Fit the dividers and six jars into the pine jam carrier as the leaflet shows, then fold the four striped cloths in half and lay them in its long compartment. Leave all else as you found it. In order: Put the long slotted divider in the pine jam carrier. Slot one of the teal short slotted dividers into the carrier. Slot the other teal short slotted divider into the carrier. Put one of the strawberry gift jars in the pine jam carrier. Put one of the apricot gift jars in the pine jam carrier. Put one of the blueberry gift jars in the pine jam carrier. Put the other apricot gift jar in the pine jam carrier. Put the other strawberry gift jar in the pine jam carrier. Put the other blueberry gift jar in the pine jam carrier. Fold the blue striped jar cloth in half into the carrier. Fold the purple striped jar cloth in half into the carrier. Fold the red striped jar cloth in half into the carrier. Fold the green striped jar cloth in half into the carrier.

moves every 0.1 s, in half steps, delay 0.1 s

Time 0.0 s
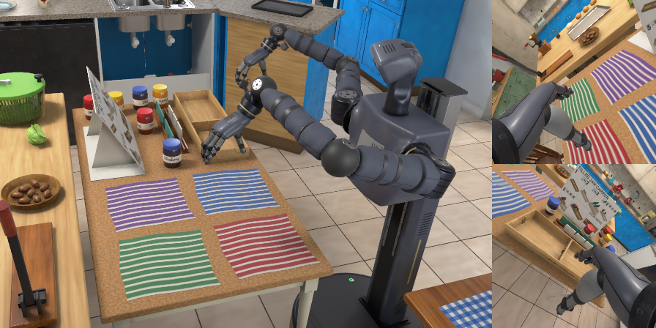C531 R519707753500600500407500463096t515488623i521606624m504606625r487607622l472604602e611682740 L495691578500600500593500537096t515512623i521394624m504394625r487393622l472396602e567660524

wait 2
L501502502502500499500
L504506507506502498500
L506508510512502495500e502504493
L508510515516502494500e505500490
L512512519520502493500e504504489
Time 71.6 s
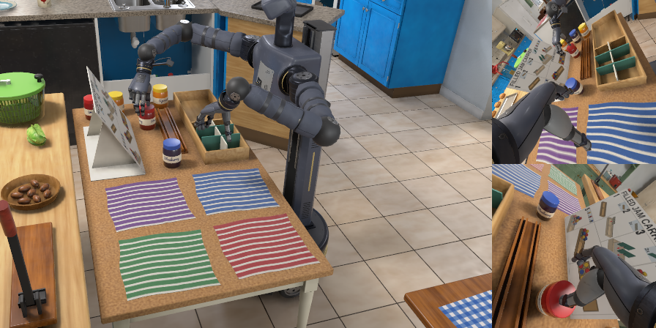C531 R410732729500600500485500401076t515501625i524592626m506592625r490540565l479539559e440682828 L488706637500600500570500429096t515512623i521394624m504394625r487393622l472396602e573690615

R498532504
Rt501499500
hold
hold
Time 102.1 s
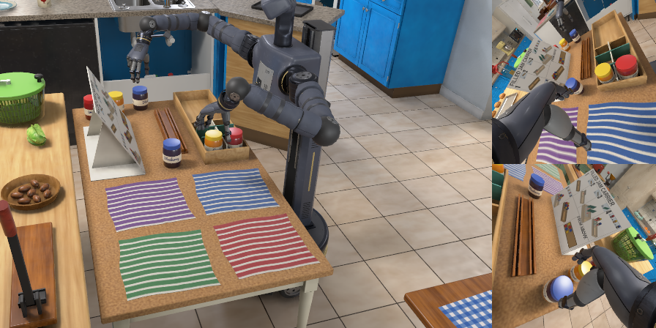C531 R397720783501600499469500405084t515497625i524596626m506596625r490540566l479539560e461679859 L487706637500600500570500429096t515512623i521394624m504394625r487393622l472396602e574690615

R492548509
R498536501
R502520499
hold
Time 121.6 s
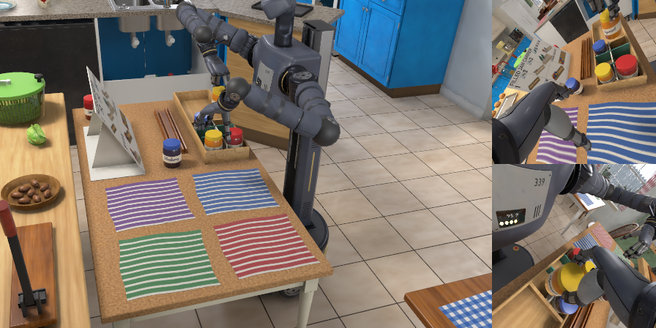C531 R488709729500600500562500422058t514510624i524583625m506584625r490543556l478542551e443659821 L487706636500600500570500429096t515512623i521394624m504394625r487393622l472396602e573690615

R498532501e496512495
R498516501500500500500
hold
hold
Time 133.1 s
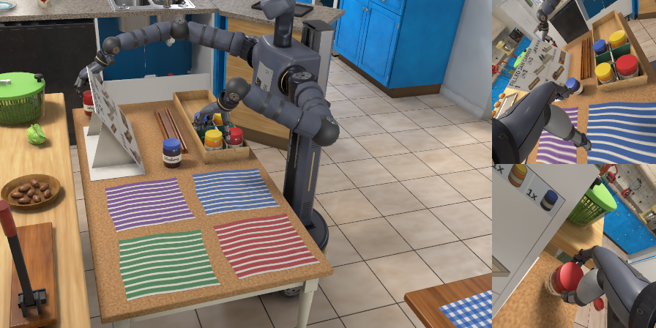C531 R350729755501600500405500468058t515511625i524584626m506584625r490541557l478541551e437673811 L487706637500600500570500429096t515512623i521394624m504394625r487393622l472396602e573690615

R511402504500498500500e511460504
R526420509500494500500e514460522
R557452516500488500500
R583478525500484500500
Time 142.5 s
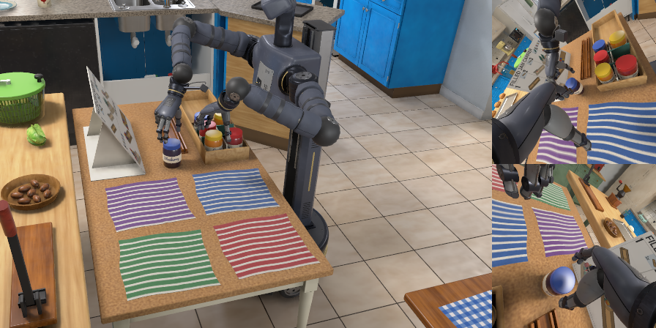C531 R445728667500600500456500410083t515498624i524596626m507597626r490540566l479539560e446661768 L487706637500600500570500429096t515512623i521394624m504394625r487393622l472396602e573690615

R500502500
hold
hold
R500502500t500502500
R500508500t500509501i499497500m500496500r500501499l500500499
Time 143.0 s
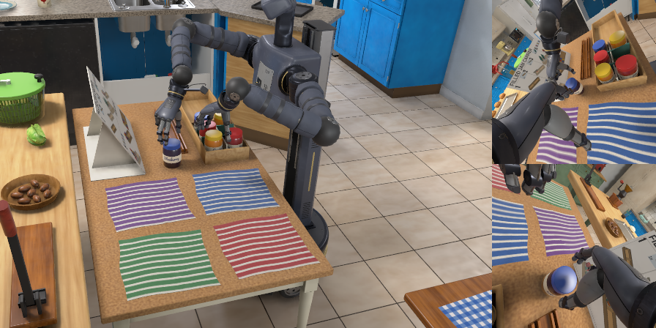C531 R445729667500600500457500410083t515498624i524596626m507597626r490540566l479539560e446662768 L487706637500600500570500429096t515512623i521394624m504394625r487393622l472396602e573690615

R501516502t500502500i499500500m500499500r500501500l500501500
R503520500t500508501i500496501m500496500r500500499l500500499
R502522499t500497500i500499500m500499500r500500501l500500501e502504493
R502522499
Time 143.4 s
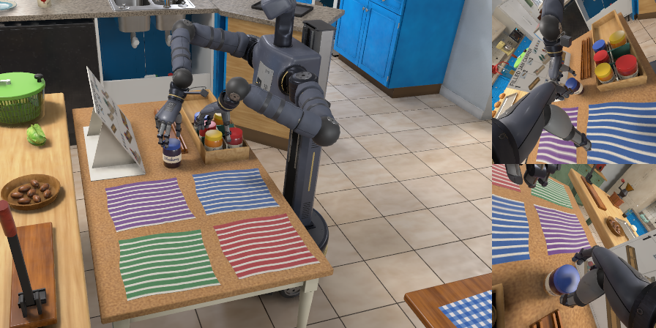C531 R445732667500600500457500410073t515505625i524593626m506593626r490540565l478539559e446663767 L487706637500600500570500429096t515512623i521394624m504394625r487393622l472396602e573690615

R500516500t500496499
R501512502
hold
hold
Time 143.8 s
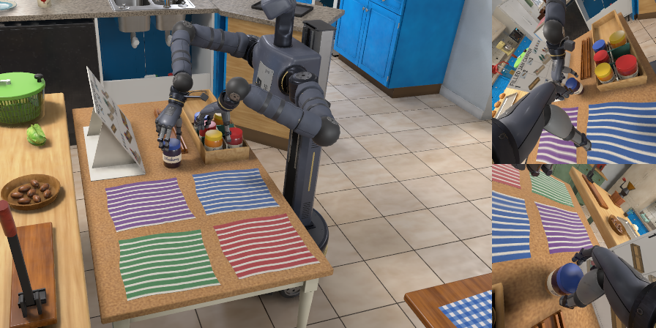C531 R446736667500600500457500410077t515501624i523593626m506593626r490541566l478539560e446664766 L487706637500600500570500429096t515512623i521394624m504394625r487393622l472396602e573690615

hold
Rt500509500i500493500m500492500
Rt500513500i500489500m500488500
Rt500512500i500489500m500488500
Rt500504500i500490500m500495500
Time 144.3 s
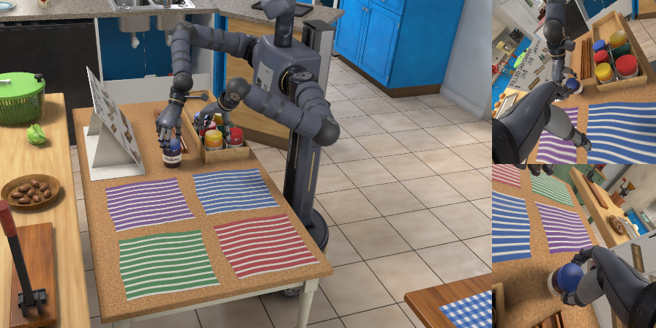C531 R446736667500600500457500410061t515509624i523585626m506585626r490541566l478539560e446664766 L487706637500600500570500429096t515512623i521394624m504394625r487393622l472396602e573690615

Rt500507500i500499500m500497499r500500499l501500499
Rt501517499i500496500m500493498r500500497l501500497
Rt502525497i499492499m500489497
Rr500500497l501500497
Rt501523497i499488499m499486498r500500497l501500497
R500500500
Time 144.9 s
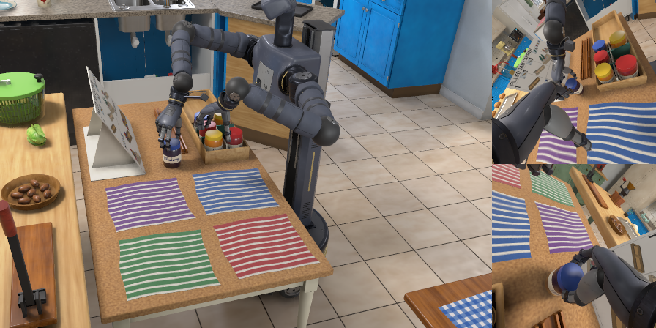C531 R446736667500600500457500410058t515511625i524584626m507585625r490540563l479539557e446664766 L487706637500600500570500429096t515512623i521394624m504394625r487393622l472396602e573690615

Rr500500497l500500498
hold
Rt501523496m500486497r499500497l500500498
R500496503
R500488503
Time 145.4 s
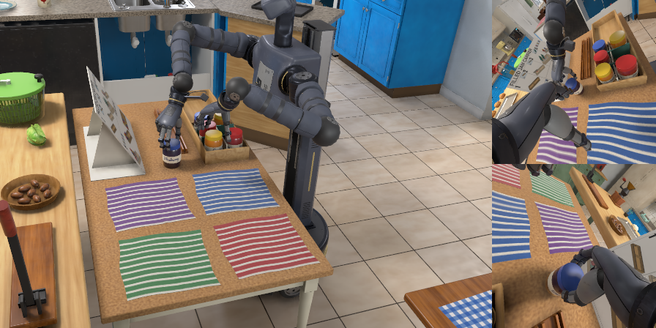C531 R446736667500600500457500410058t515511625i524584626m506584625r490540559l479539554e446664766 L487706637500600500570500429096t515512623i521394624m504394625r487393622l472396602e573690615

R498470501r500501498l500501499
R500446500
R500424500
R500404500i499489499r500502499l500501499e512458511
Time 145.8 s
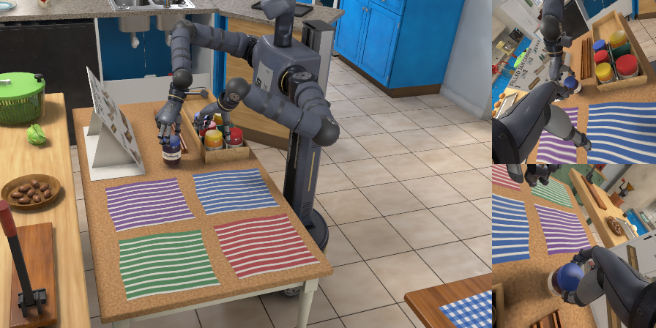C531 R445731667500600500457500410058t515511624i524583626m506584625r490541557l479540552e446662768 L487706637500600500570500429096t515512623i521394624m504394625r487393622l472396602e573690615

R504396502e516452512
R511400506e515456514
R525426523e510462523
R551460546e506460540
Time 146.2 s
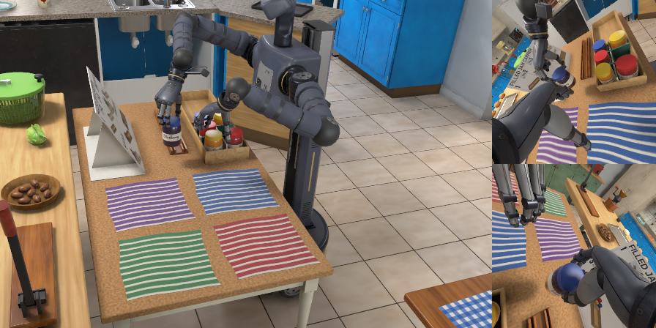C531 R446710668500600500457500410058t515511624i524583626m506584625r490542556l478541551e449653770 L487706637500600500570500429096t515512623i521394624m504394625r487393622l472396602e573690615

R571486563e504462550
R579494569500498500500e507462550
R579496569e510464547
R581498568e511466543
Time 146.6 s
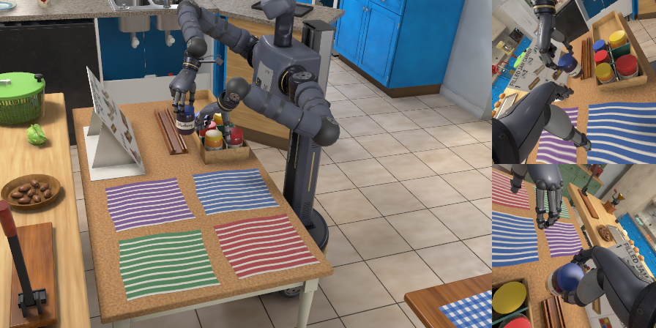C531 R459705679500600500458500409058t515511624i524583626m506584625r490542556l478541551e450645780 L487706637500600500570500429096t515512623i521394624m504394625r487393622l472396602e573690615

R581498568502498499500e513470539
R579498569e515470535
R579496569500498500500e516470534
R579496569500498500500e521470530
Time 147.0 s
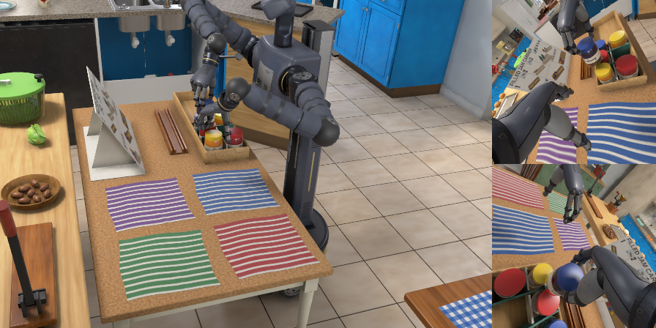C531 R476705694500600500459500409058t515511624i524583626m506584625r490542556l478541551e453638788 L487706637500600500570500429096t515512623i521394624m504394625r487393622l472396602e573690615

R575502564502498499500e520474523
R567512555e518478511
R548528540e510490496
R523546520e500504482
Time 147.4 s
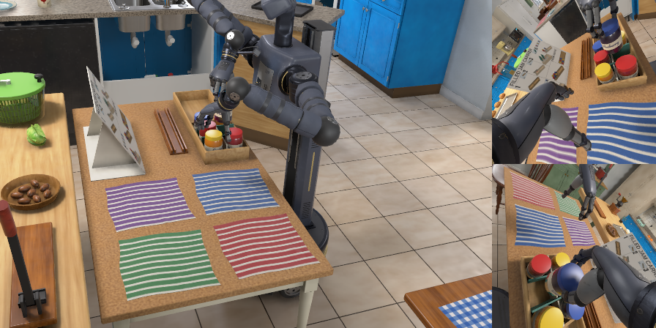C531 R492706708500600500460500409058t515511624i524583626m506584625r490542556l478541551e457632793 L487706637500600500570500429096t515512623i521394624m504394625r487393622l472396602e573690615

R504548505e492512475
R499534498e493512480
R500518500e496506490
hold
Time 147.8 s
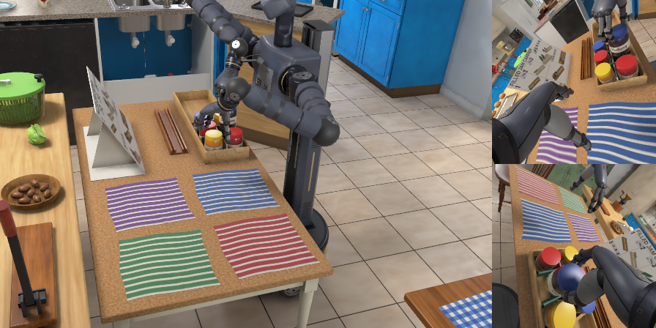C531 R495716710500600500460500409058t515511624i524583626m506584625r490542556l478541551e456634789 L487706636500600500570500429096t515512623i521394624m504394625r487393622l472396602e573689615

Rt500524496l500501500
hold
hold
hold
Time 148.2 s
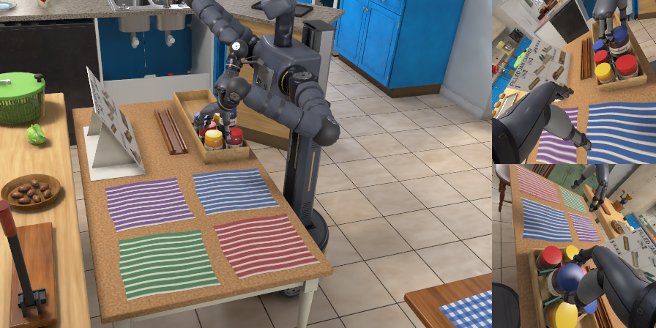C531 R495717710500600500460500408058t515511624i524583626m506584625r490543556l478542551e456634789 L487706637500600500570500429096t515512623i521394624m504394625r487393622l472396602e573690615

R501500502
R503502500
R503508500
R502512499
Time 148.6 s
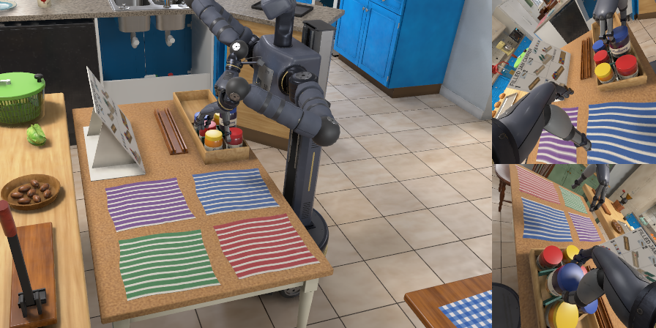C531 R496717710500600500460500409058t514511624i524583626m506584625r490543556l478542551e456634788 L487706637500600500570500429096t515512623i521394624m504394625r487393622l472396602e573690615

R501520502
R501524502
R501526502
R500526500
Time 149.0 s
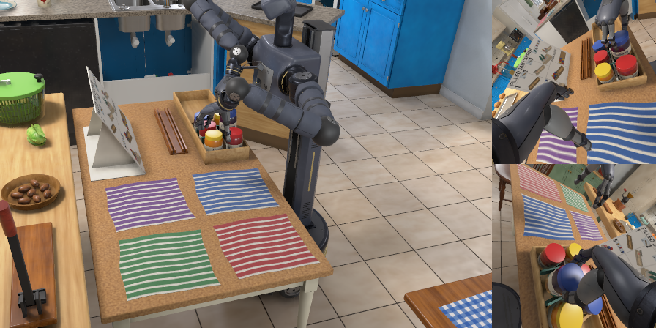C531 R496722710500600500460500409058t514511624i524583626m506584625r490543556l478542551e455636785 L487706637500600500570500429096t515512623i521394624m504394625r487393622l472396602e573690615

R500528500
R501528502
R501526502e495514483
R500524500e495512483
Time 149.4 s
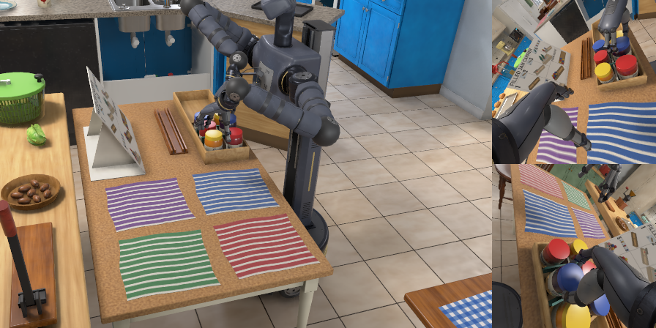C531 R496729710500600500460500408058t514511624i524583626m506584625r490543556l478542551e453640781 L487706637500600500570500429096t515512623i521394624m504394625r487393622l472396602e573690615

R500522500e495512486
R501516502e495512488
R501510502e498508494
R500504500e500504497
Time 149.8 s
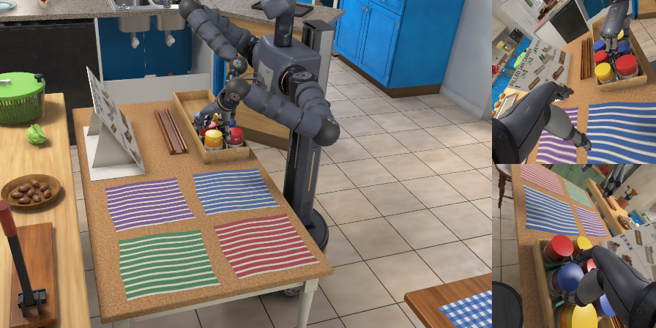C531 R496733710500600500460500408058t514511624i524583626m506584625r490543556l478542551e452643778 L487706637500600500570500429096t515512623i521394624m504394625r487393622l472396602e573689615

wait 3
R500502503t501512499i499494500m500493499
Rt499500500i500499500m500499500
Rt500499500i500502500m500501500
Rt500498500i500503500m500503500
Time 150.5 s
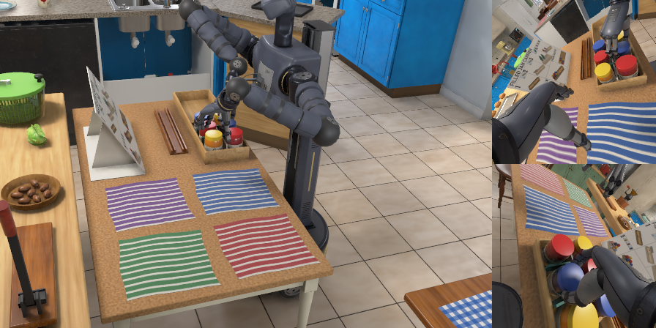C531 R496734710500600500460500408060t514509624i524584626m506585625r490543556l478542551e452644777 L487706637500600500570500429096t515512623i521394624m504394625r487393622l472396602e573690615

Rt500497500i500504500m500504500
Rt500493500i500505500m500506500r500499502l500499501
Rt500495500i500503500m500503500r500497503l501498505
Rr500498506l500499503
Rt501500500m500499500r500499504l501498503
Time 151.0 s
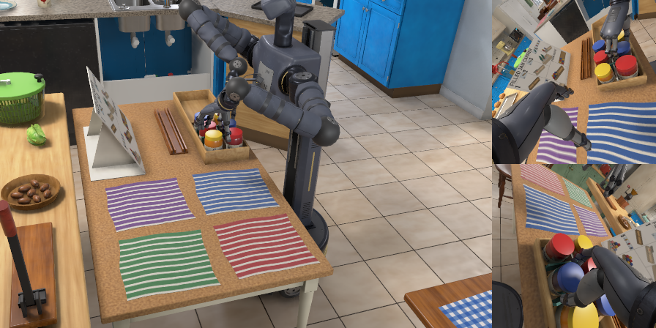C531 R496734710500600500460500409072t514503624i524590626m506591625r490541558l478541553e452644777 L487706637500600500570500429096t515512623i521394624m504394625r487393622l472396602e573690615

Rl501498503
Rr500500502
Rr500500502
Rr500500502l500500502
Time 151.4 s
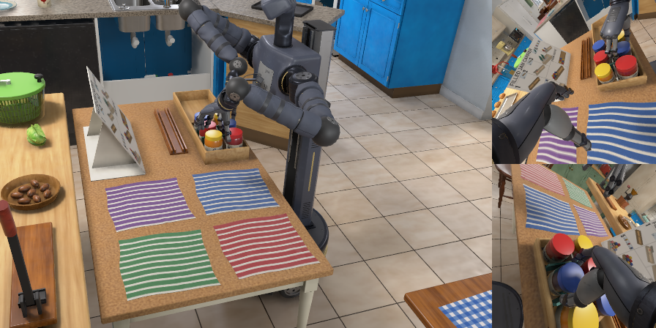C531 R496734710500600500460500408072t515503624i524590626m506590625r490540563l479538557e452644777 L487706637500600500570500429096t515512623i521394624m504394625r487393622l472396602e573690615

R500496500r500500502 L500500503t500492501i500508501m500508500r500508500l500506503
R500490500r500500502 L498500504500498500500t500489501i500512501m500512500r500512500l500509505
R500476500l500501501 L495502510500494500500t500488501i500513500m500512500r500512500
R500460500 L492504515500490500500t500488500i500511500m500512500r500512500l501506503
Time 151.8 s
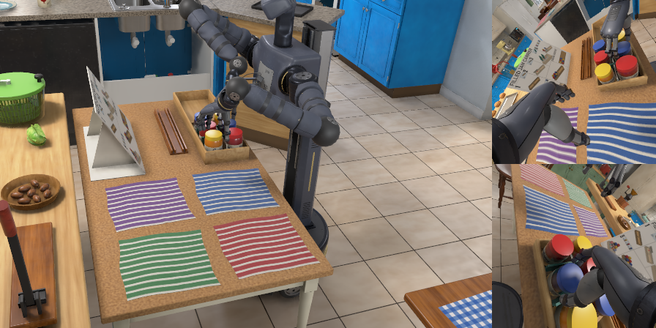C531 R496733710500600500460500408072t515503624i524590626m506590625r490540565l479538559e452643778 L487706637500600500571500430084t515503624i521405625m504403625r488403622l472403606e573690615

R498446501e518462535 L490506522500486500500t500488500i500512500m500512500r500512500l501509503
R496438501500504500500e520460541 L490508528500484500500t500488500i500513500m500512500r500512500l501511502
R487446501500510500500e516468536 L487508530500480500500t500488500i500511500m500512500r500512500l500512501
R474468501500520500500e510482523 L485510532500480500500t500491500i500505500m500505500r500505500l499508499
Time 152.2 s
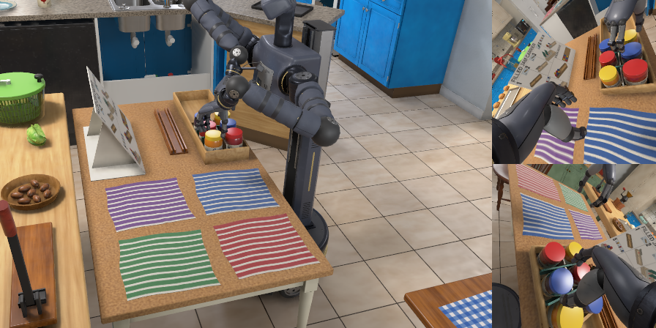C531 R495721710500600500458500409071t515503624i524590626m506590625r490540566l479539560e455636785 L485708642500600500578500438053t515488625i521421625m504419625r488418622l473416610e573690615

R464486502500526500500e505490512 L484510533500480500500t500498500i500503500m500505500r500505500l499502499
R460494503500530500500e505492506 L484510533500480500500t500498500l500503500
R462496502500530500500 L485508532501480502500t500497500i500503500
R463494503500530500500 L485508532501480502500t500498500i500501500
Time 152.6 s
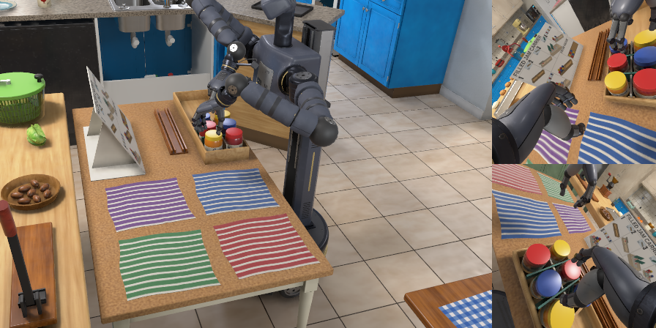C531 R487718711500600500441500419071t515503624i524590626m506590625r490540566l479539560e457633788 L481710649501600500587500450042t515482625i521425625m504425625r488425622l472422609e572690615

R463494503500530500500 L485510532500480500500
R462494502500530500500 L484510533500480500500
R462494502500530500500 L485508532498480501500
R462494502500530500500 L485508532498480501500
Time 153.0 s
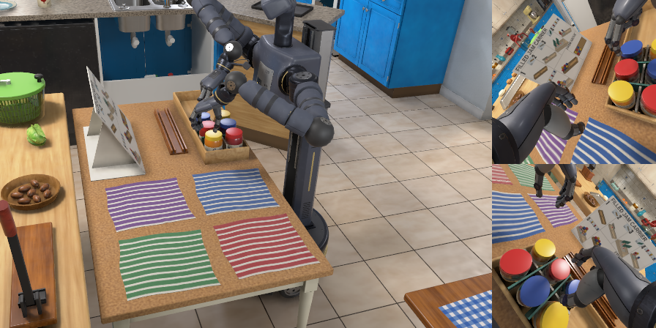C531 R479716711501600500424500435071t515503624i524590626m506590625r490540566l479539560e458633789 L478712656500600500593500464040t515481625i521426625m504426625r488425622l473423609e569690615

R463494503501528502500e510492496 L485508532500480500500
R463494503501528502500e510490496 L485510532500480500500
R466494501500526500500 L487508530500482500500
R472496501500522500500 L490506525500484500500
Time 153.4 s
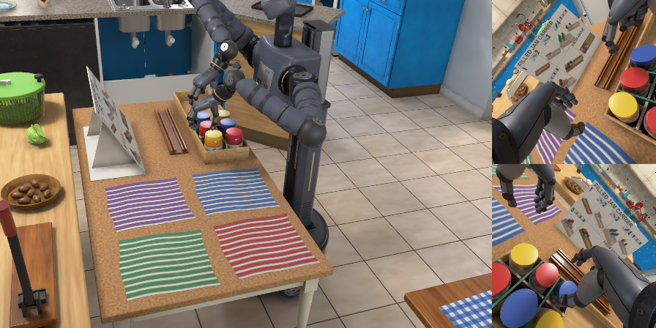C531 R471715712500600500412500452071t515503624i524590626m506590625r490540566l479539560e459631789 L475714663500600500598500478040t515481625i521426625m504426625r488425622l473423609e563691615

R480496502500516500500 L492504518500488500500
R489498502500510500500 L494504511
R494498500498506501500 L497502505500498500500
L500502503500498500500
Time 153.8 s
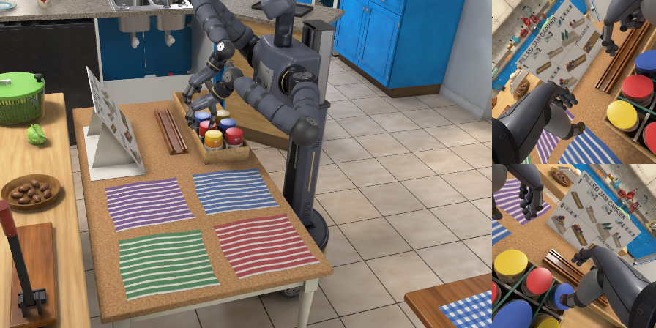C531 R467715712501600500408501462071t515503624i524590626m506590625r490540566l479539560e459631788 L473715666500600500599500485040t515481625i521426625m504426625r488425622l473423609e558691615

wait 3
Ri500501500
Rt500497500i499505500m500502500r500499505l501499501
Rt500491500i498507500m499508500r499501525l502497513
Rt500487499i498512499m498513500r496528550l499509538
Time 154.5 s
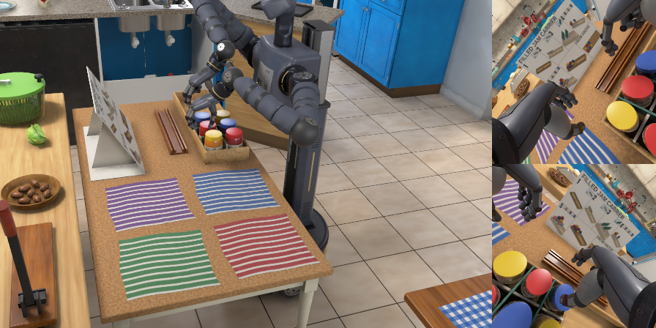C531 R467714712500600499407500462073t515503624i523592626m506590625r490539567l479539560e459631788 L473715666500600500599500486040t515481625i521426625m504426625r488425622l473423609e558691615

Rt500488499i498508500m498513500r496561547l493541546
Ri499505500r499558526l491565526
Ri500503499r501538504l492551503
Rr501515498l500521495
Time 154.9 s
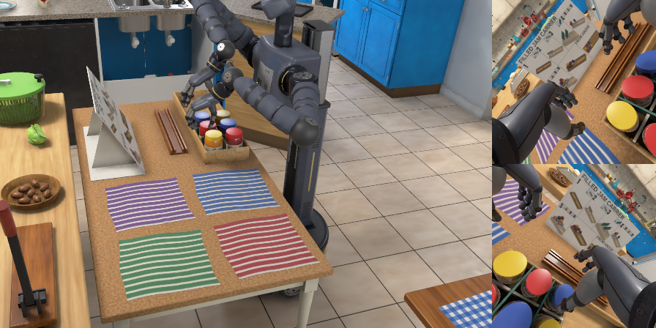C531 R467715712500600499407500462096t515488623i521603625m504605626r487592623l473578610e459631788 L473715666500600500599500486040t515481625i521426625m504426625r488425622l473423609e558691615

Rl501507497
hold
Rr500501500l500504498
B500500501
B500500505
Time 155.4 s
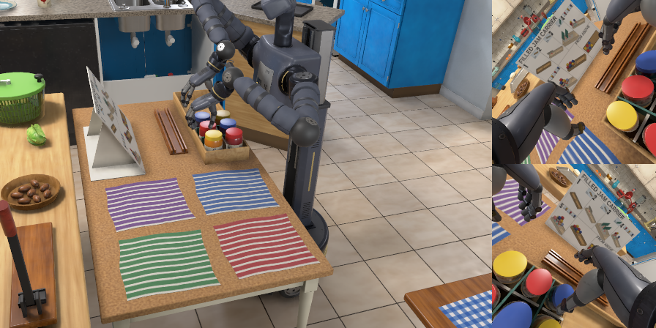C531 R467714712500600499407500462096t515488623i521606624m504606626r488607621l472603603e459631788 L473715666500600500599500486040t515481625i521426625m504426625r488425622l473423609e558691615

B500500512
R500500500 B500500520
B500500526
L503498497 B500500533
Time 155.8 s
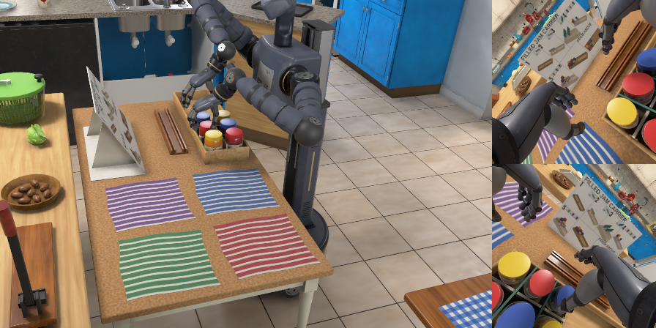C531 R469714709500600499409500459096t515488623i521606624m504606626r488607621l472604602e458631785 L476715664500600500599500489040t515481625i521426625m504426625r488425622l473423609e562691615

B500500539
R502500499 L502500499 B500500545
B500500551
B500500556
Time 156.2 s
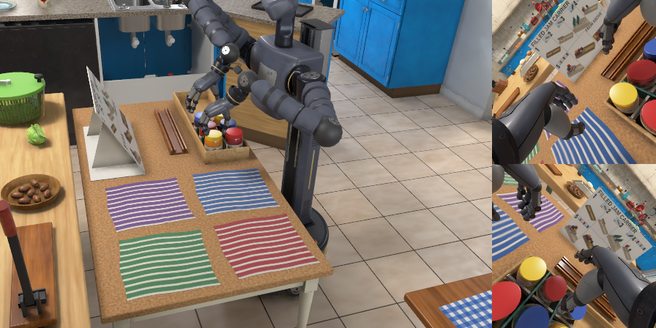C531 R474715699500600499414500449096t515488623i521606624m504606626r488607621l472604602e456631773 L487715655500600500600500501040t515481625i521426625m504426625r488425622l473423609e578691617

B500500561
B500500566
B500500571
B500500574
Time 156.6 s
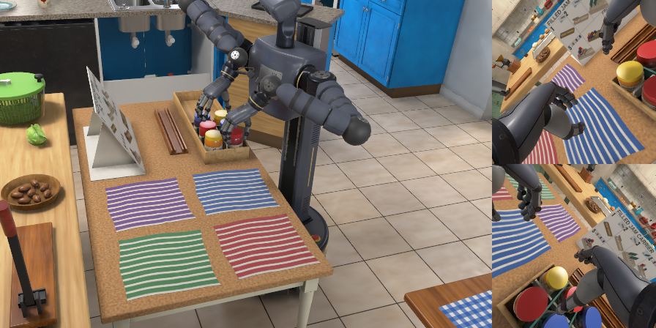C531 R486715685500600500424500435096t515488623i521606624m504606626r488607621l472604602e454631755 L506715644500600500598500519040t515481625i521426625m504426625r488425622l473423609e603691623

B500500577
B500500580
L501498502 B500500583
B500500584
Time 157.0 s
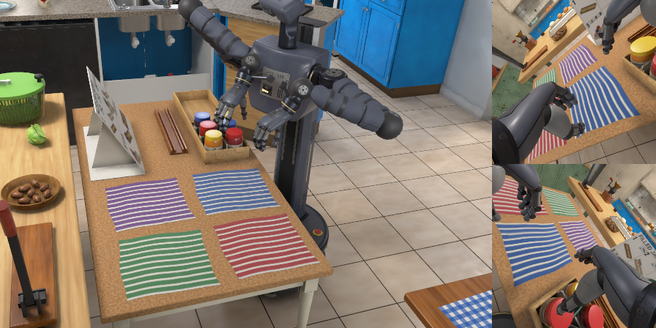C531 R504715671501600500441500419096t515488623i521606624m504606626r488607621l472604602e457631731 L533715635500600500591500541040t515481625i521426625m504426625r488425622l473423609e632691637

L503500500 B500500585
B500500586
B500500586
B500500585
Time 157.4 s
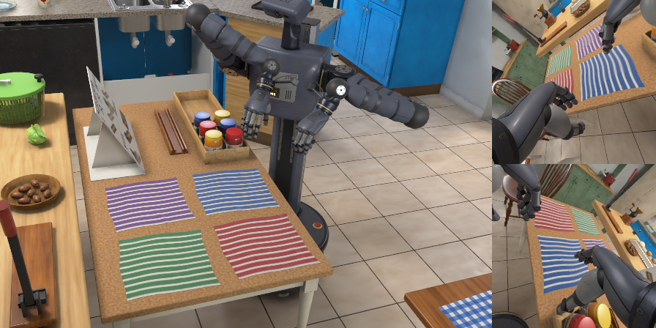C531 R527715661501600500464500407096t515488623i521606624m504606626r488607621l472604602e467631707 L565715634500600500578500562040t515481625i521426625m504426625r488425622l473423609e660691660

B500500584
B500500582
B500500580
B500500577
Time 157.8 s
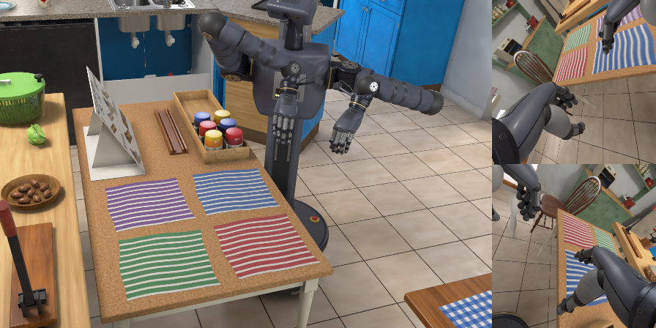C531 R552715656501600500488500401096t515488623i521606624m504606626r488607621l472604602e482631686 L595715640500600500560500580040t515481625i521426625m504426625r488425622l473423609e681691689

B500500573
L497498500 B500500569
B500500565
B500500560
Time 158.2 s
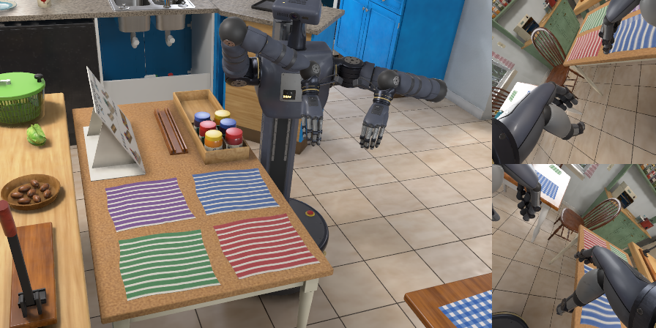C531 R574715658501600500510500401096t515488623i521606624m504606626r488607621l472604602e499631671 L620715651500600500541500591040t515481625i521426625m504426625r488425622l473423609e692691718

B500500554
B500500549
B500500543
B500500537
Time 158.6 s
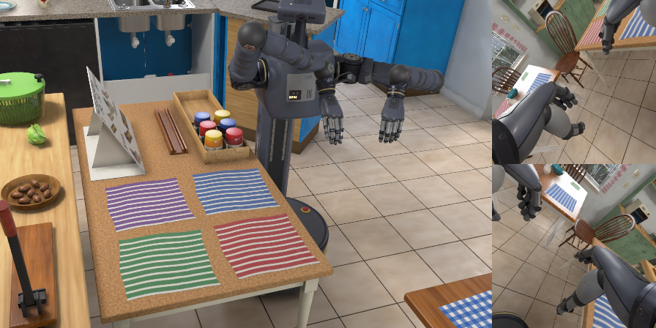C531 R590715662500600500527500404096t515488623i521606624m504606626r488607621l472604602e514631663 L637715663500600500525500597040t515481625i521426625m504426625r488425622l473423609e697691741

L499500498 B500500530
B500500524
B500500517
R497500500 L497500500 B500500510
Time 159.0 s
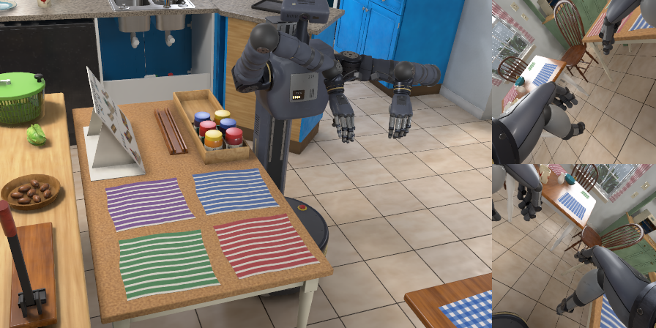C531 R599715666500600500536500407096t515488623i521606624m504606626r488607621l472604602e523631659 L645715671500600500516500599040t515481625i521426625m504426625r488425622l473423609e697691754

B502500503
L499500498 B510500500
B523500499
R502502493501500502500 B537500500
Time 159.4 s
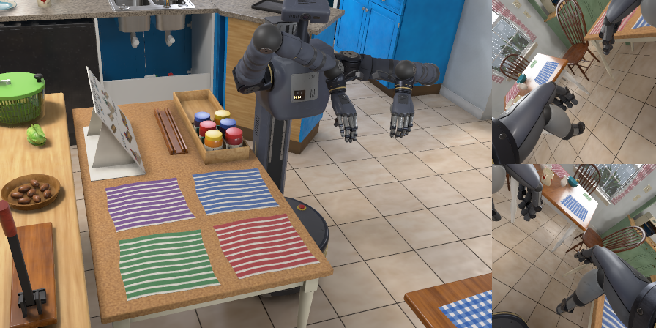C531 R601714666501600500537500407096t515488623i521606624m504606626r488607621l472604602e525631657 L647714672500600500514500599040t515481625i521426625m504426625r488425622l473423609e698691755

B548500500
B556500499
B560500499
B560500499
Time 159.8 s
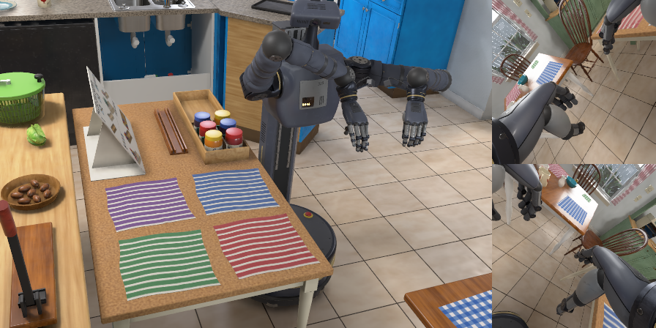C531 R609715647500600500537500407096t515488623i521606624m504606626r488607621l472604602e533631640 L655715653500600500514500599040t515481625i521426625m504426625r488425622l473423609e706691738

B556500500
B549500500
B538500500
B525500500
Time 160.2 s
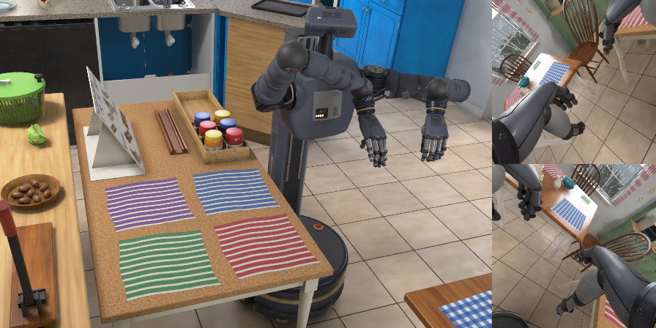C531 R619715625500600501537501407096t515488623i521606624m504606626r488607621l472604602e543631618 L665715631500600500514500599040t515481625i521426625m504426625r488425622l473423609e716691715

hold
B501500496
B499500490
B500500481
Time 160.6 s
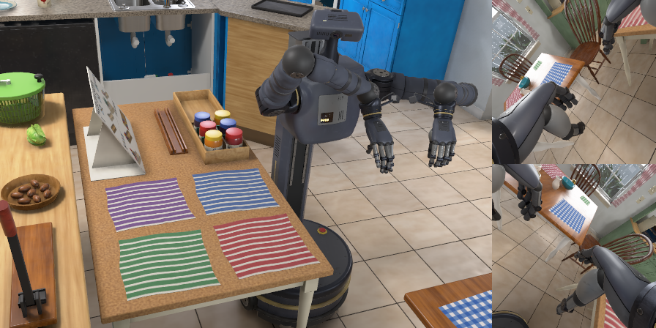C531 R621715619500600501537501407096t515488623i521606624m504606626r488607621l472604602e545631612 L667715625500600500515500599040t515481625i521426625m504426625r488425622l473423609e718691709

B500500474
L499502496 B500500466
B500500460
R497498503 L496498501 B500500453
